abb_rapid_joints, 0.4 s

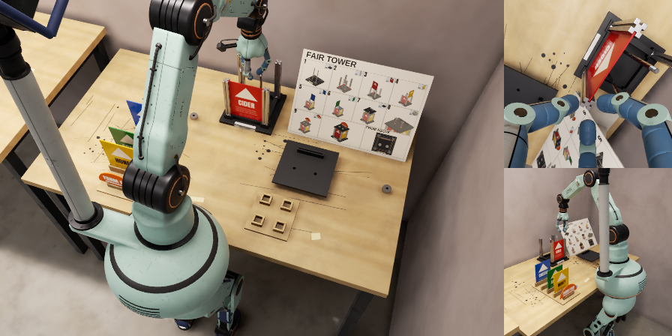R joints 6 23 96 1 54 -6, 507 -52 286, 2 0 -100, 100 -1 2, 22, tips 0 -19 146, 16 10 147, -17 9 146. Torso joints 304. Base. Camera -462 -406 1252, 53 20 -82, 33 -95 -2
MoveAbsJ [6.1,23.1,95.9,1.1,54.2,-6.3], vmax, fine, tool0;
g_MoveTo 22.0;
Set_thumb [0.0,-19.0,146.3];
Set_index [16.4,9.5,146.8];
Set_middle [-16.7,9.3,146.4];
Set_torso [304.4];
Set_base [0.0,0.0,0.0];

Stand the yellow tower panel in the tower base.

MoveAbsJ [-4.7,10.6,112.2,-0.3,50.6,5.2], vmax, fine, tool0;
g_MoveTo 23.6;
Set_thumb [0.0,-19.6,146.3];
Set_index [17.3,9.9,146.9];
Set_middle [-17.6,9.7,146.4];
Set_base [0.0,0.1,0.0];
